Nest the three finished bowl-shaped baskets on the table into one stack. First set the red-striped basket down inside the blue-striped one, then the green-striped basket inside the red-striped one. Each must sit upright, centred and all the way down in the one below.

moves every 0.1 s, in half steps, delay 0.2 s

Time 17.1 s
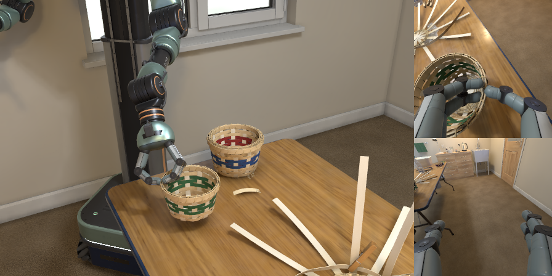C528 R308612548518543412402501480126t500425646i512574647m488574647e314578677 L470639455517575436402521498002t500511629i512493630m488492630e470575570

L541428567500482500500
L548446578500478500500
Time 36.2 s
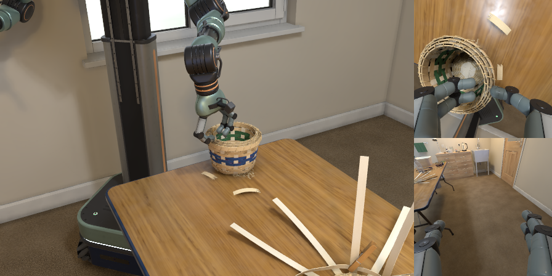C528 R308612548518543412402501480126t500425646i512574647m488574647e314578677 L502638507515598511426519435023t500520629i512480631m488481631e499570579

L488434517480500484500
L483428522474500479500
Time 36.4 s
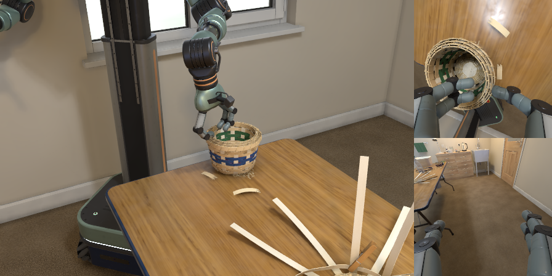C528 R308612548518543412402501480126t500425646i512574647m488574647e314578677 L502634507518598508427519435026t500522630i512479631m488479631e501569580

L477428530474500477500
L470438533475500475500
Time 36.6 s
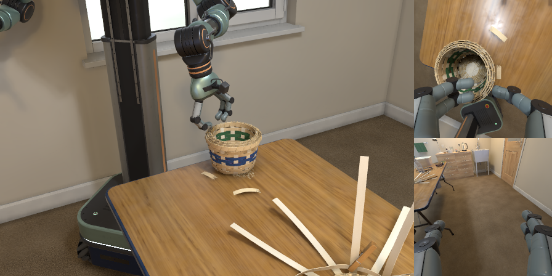C528 R308612548518543412402501480126t500425646i512574647m488574647e314578677 L501627508524597500428518433026t500522630i512479631m488479631e505569585

L470450533475500475500
L475462529476500479500
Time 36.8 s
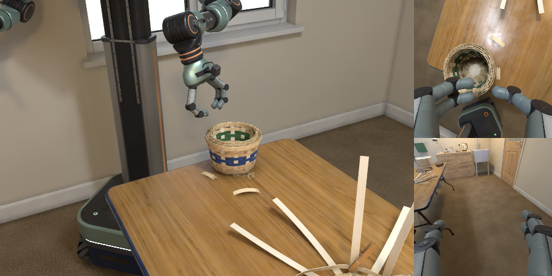C528 R308612548518543412402501480126t500425646i512574647m488574647e314578677 L499619511533594490429518432026t500522630i512479631m488479631e509568590

L484476520483500486500
L491486513491498493500
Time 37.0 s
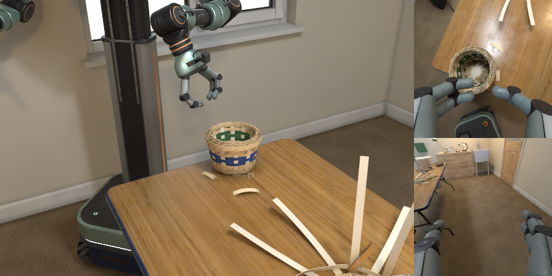C528 R308612548518543412402501480126t500425646i512574647m488574647e314578677 L496615514541589481431517430026t500522630i512479631m488479631e509569594

hold
hold
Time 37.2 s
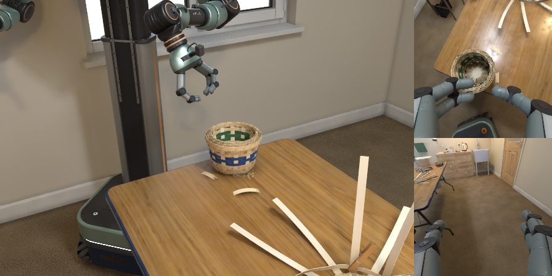C528 R308612548518543412402501480126t500425646i512574647m488574647e314578677 L494612516545586477432516429026t500522630i512479631m488479631e508571598

hold
hold
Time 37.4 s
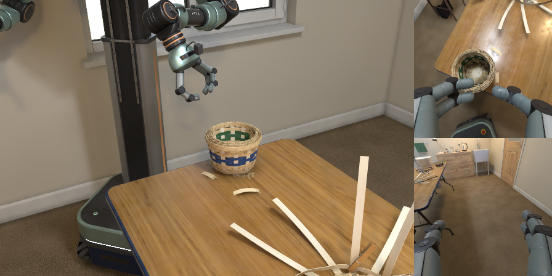C528 R308612548518543412402501480126t500425646i512574647m488574647e314578677 L494612516545586476432516428026t500522630i512479631m488479631e508572598

hold
hold
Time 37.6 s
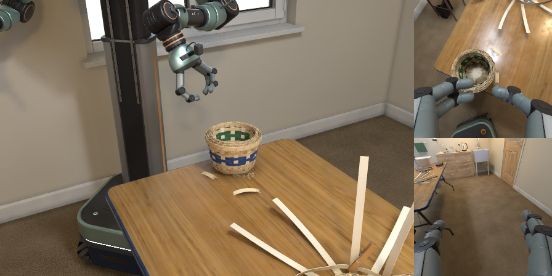C528 R308612548518543412402501480126t500425646i512574647m488574647e314578677 L494612516545586476432516428026t500522630i512479631m488479631e508572598

hold
hold
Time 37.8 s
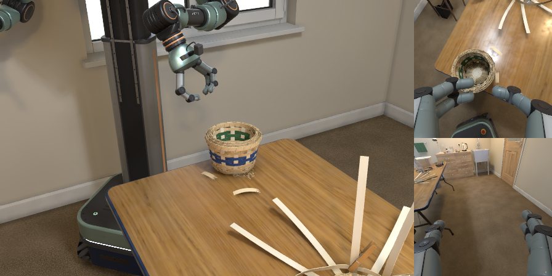C528 R308612548518543412402501480126t500425646i512574647m488574647e314578677 L494612516545586476432516428026t500522630i512479631m488479631e508572598

hold
hold
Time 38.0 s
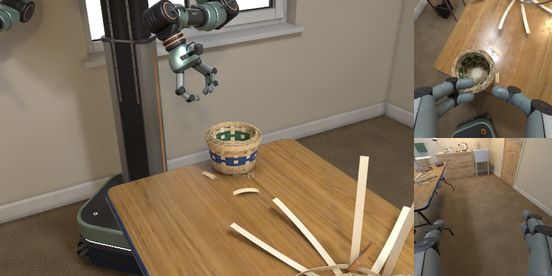C528 R308612548518543412402501480126t500425646i512574647m488574647e314578677 L494612516545586476432516428026t500522630i512479631m488479631e508572598

hold
hold
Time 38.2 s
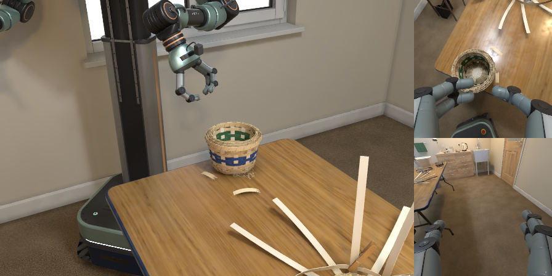C528 R308612548518543412402501480126t500425646i512574647m488574647e314578677 L494612516545586476432516428026t500522630i512479631m488479631e508572598

done
